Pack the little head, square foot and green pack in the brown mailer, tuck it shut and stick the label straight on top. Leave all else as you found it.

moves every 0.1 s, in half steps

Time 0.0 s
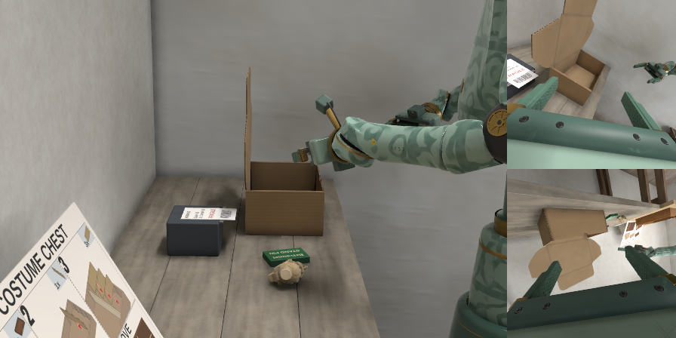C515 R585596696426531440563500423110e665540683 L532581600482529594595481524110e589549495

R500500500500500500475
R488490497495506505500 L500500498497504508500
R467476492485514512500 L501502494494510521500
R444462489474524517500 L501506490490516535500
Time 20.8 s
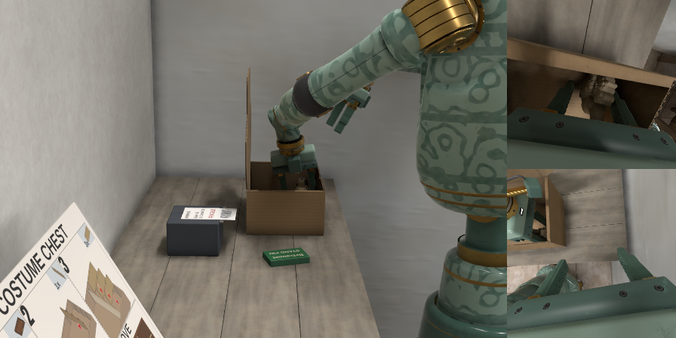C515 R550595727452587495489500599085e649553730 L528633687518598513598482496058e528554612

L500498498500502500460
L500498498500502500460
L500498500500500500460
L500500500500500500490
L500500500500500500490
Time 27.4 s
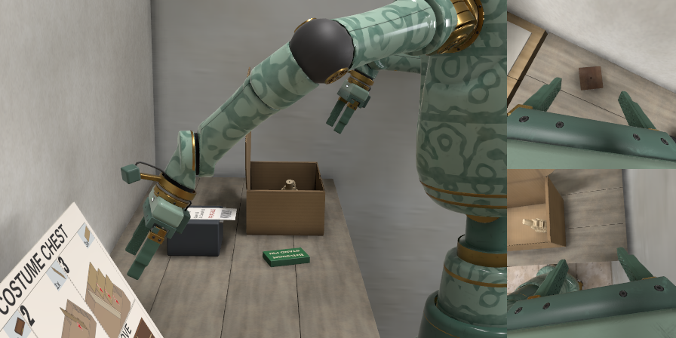C515 R550595727452587495489500599085e649553730 L444617533449585489479500598099e522522510

L477530493500486504500
L488514497500494504500
hold
hold
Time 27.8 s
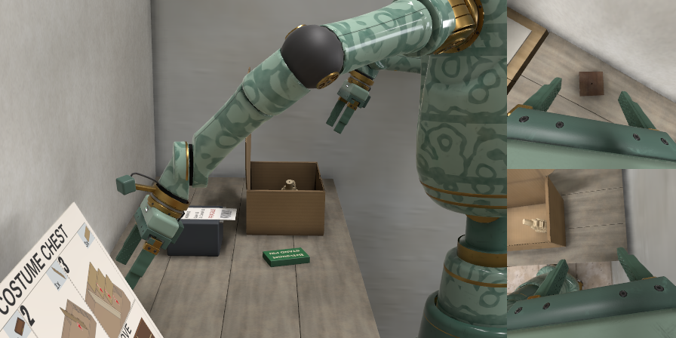C515 R550594727452587495489500599085e649553730 L441619533448584487475500597099e519525513

L500500502
L498502502500500500494
L494516501500498500500
L488532499500494500500
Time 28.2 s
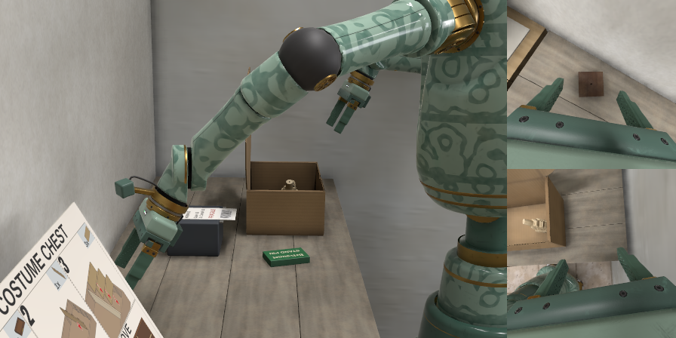C515 R550594727452587495489500599085e649553730 L440622533448584486474500597093e518526514

L482544498500492500500
L480548498500492500500
L479544496500494500500
L481536494
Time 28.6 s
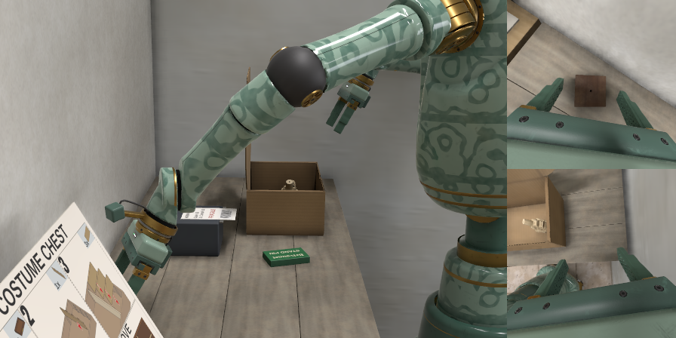C515 R550595727452587495489500599085e649553730 L436631533449584484470500595093e513533522

L481530494
L483526496
L492514497
hold
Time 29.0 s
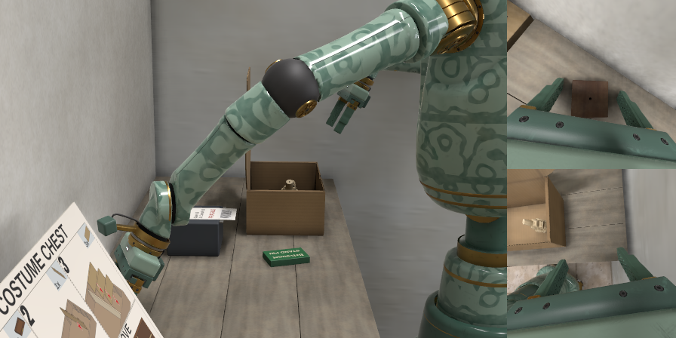C515 R550595727452587495489500599085e649553730 L433637532449584484469500595093e512539528

L500498498
L500498498498500500460
L500500500498500500460
L500500500500500500460
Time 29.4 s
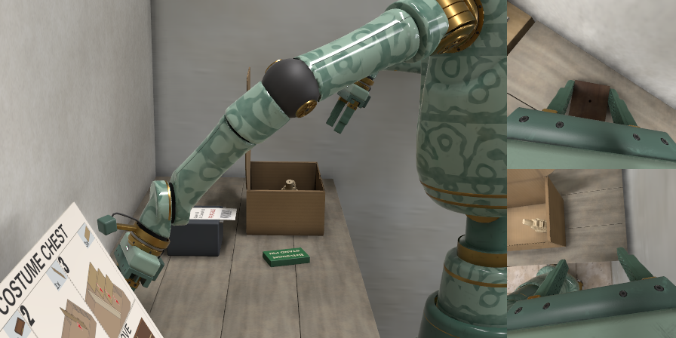C515 R550595727452587495489500599085e649553730 L433636532449584483469501595058e512539528

L500500500502500500490
L502500500500500500490
L502500500500500500490
hold
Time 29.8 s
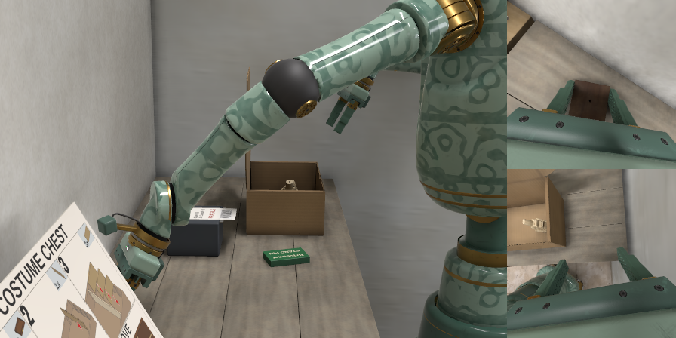C515 R550595727452587495489500599085e649553730 L433637532449584483470500595058e512539528

hold
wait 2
L500478500
L502456502500502500500
L511446511500508504500
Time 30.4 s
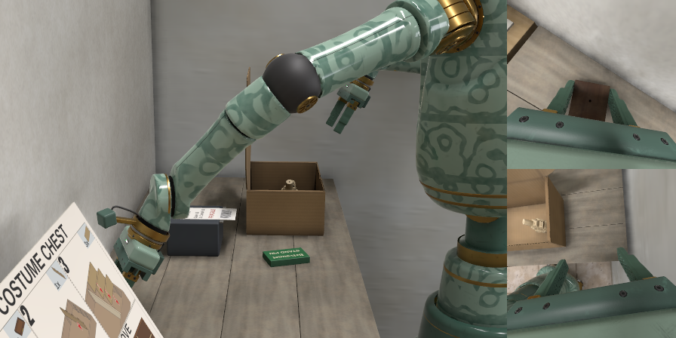C515 R550595727452587495489500599085e649553730 L433632532449584483470501595058e512535525

L525446523501514508500
L549452536503516508500
L570460546503516506500
L581468553502514504500
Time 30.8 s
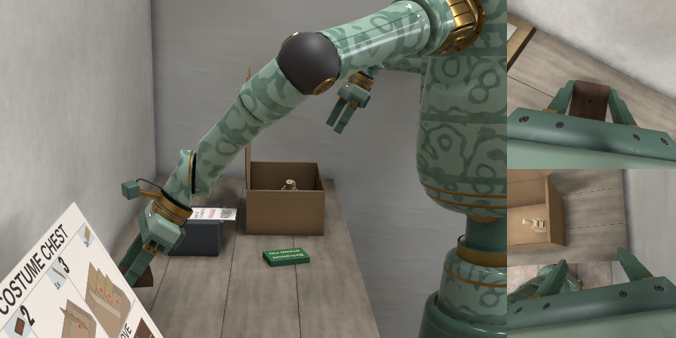C515 R550595727452587495489500599085e649553730 L443622539443581490481498598058e518526514

L585472556500512504500
L584474558500508504500
L584476562500508502500
L582476565500508500500
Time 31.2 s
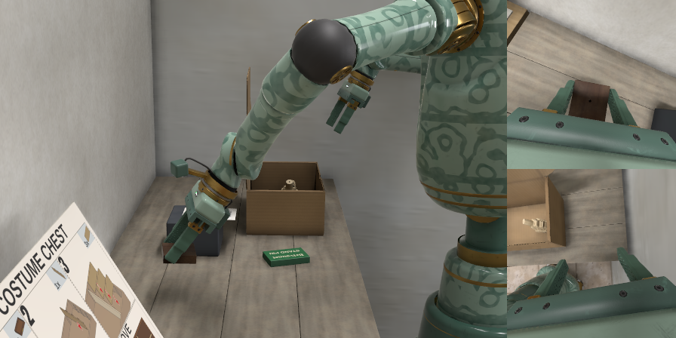C515 R550595727452587495489500599085e649553730 L459616550440580494487497599058e523522509

L581478569500506500500
L577480571500506500500
L574480576500506500500
L570480578500504500500
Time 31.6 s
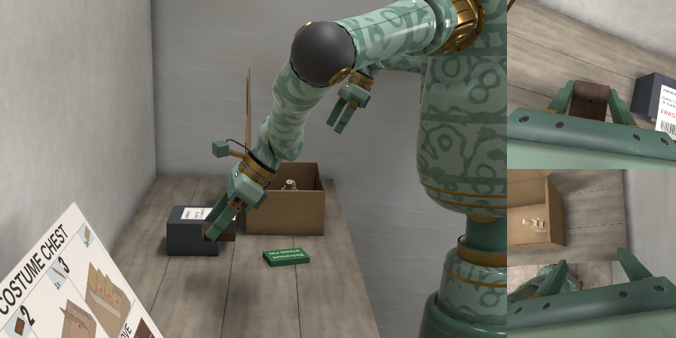C515 R550595727452587495489500599085e649553730 L477611567439579498492497600058e521524510

L568482580500504498500
L562482583500504498500e466534550
L557484586498504498500e461540563
L551484589498504498500e463546573
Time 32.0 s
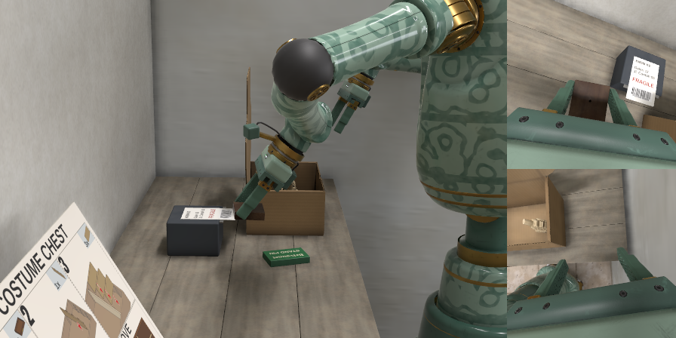C515 R550594727452587495489500599085e649553730 L491606585440580499495497600058e515531520

L548486593500504498500e464546583
L542486596500504498500
L536486596498504498500
L530488599498504498500
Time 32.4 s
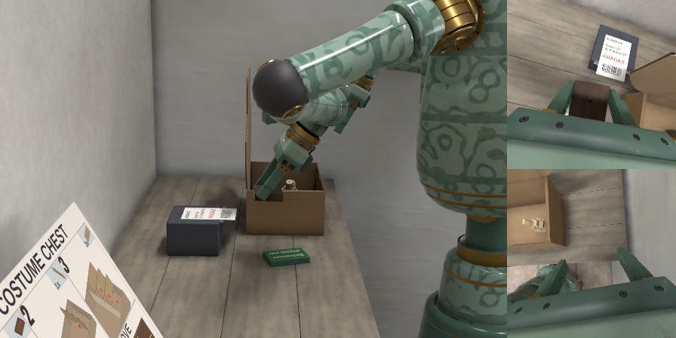C515 R550595727452587495489500599085e649553730 L500603606441581500498498600058e507541540

L527490604500504498500
L521492604
L512494603500504498500
L507498604500504496500
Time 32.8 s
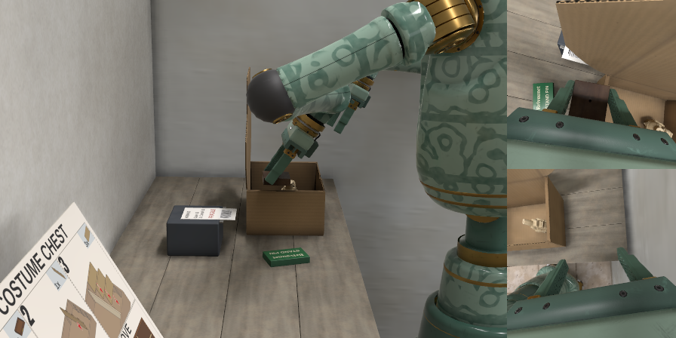C515 R550595727452587495489500599085e649553730 L505602629442581501500499600058e505547563

L502500602500504496500
L496506601500504496500
L491512590500504496500
L491520561502504496500
